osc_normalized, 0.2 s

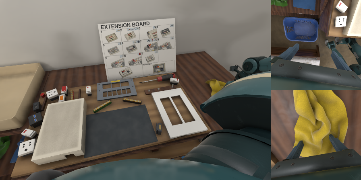R 187 -646 14, -1 -1 -100, -35 -94 1, 88. L 398 310 164, -1 -1 -100, -50 -87 1, 110. Base. Head -34 46. Camera 96 -45 510, 58 -39 -72, -55 -83 0

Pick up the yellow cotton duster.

[0.000, 0.000, 0.000, 0.000, 0.000, 0.000, -0.74, 0.000, 0.000, 0.000, 0.000, 0.000, 0.000, -1.00, 0.000, 0.000, 0.000, 0.000, 0.000]
